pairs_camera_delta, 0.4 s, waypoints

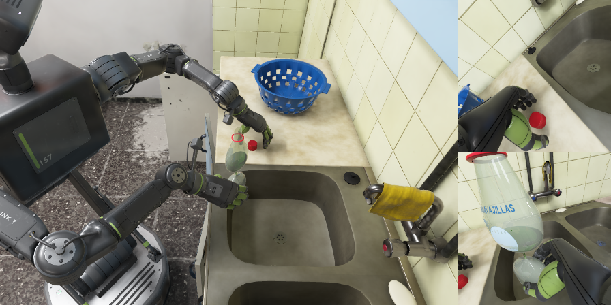R 17 98 973, 33 6 94, 87 37 -33, 43, tips 15 16 124, 20 75 125, 4 74 125, -13 70 121, -27 70 109. L 85 -33 1171, -4 70 72, -99 -11 5, 70, tips 15 -5 124, 21 -90 125, 4 -89 126, -13 -87 123, -28 -91 108. Camera 837, 3 -70 -71

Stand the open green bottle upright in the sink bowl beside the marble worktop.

R: position x=+0 y=-1 z=-1 rotation rx=+0.1 ry=-0.1 rz=-0.2 grip=-15 thumb thumb_x=+2 thumb_y=+29 thumb_z=-7 index index_x=+1 index_y=-16 index_z=-3 middle middle_x=+1 middle_y=-8 middle_z=-2 ring ring_x=+1 ring_y=-3 ring_z=-1 little little_x=+0 little_y=+0 little_z=+0 | L: position x=+7 y=-27 z=-73 rotation rx=-7.4 ry=+0.6 rz=+4.2 grip=+12 thumb thumb_x=+0 thumb_y=+7 thumb_z=+0 index index_x=+0 index_y=-5 index_z=+0 middle middle_x=+0 middle_y=-6 middle_z=+0 ring ring_x=+0 ring_y=-9 ring_z=-1 little little_x=+0 little_y=-6 little_z=-2
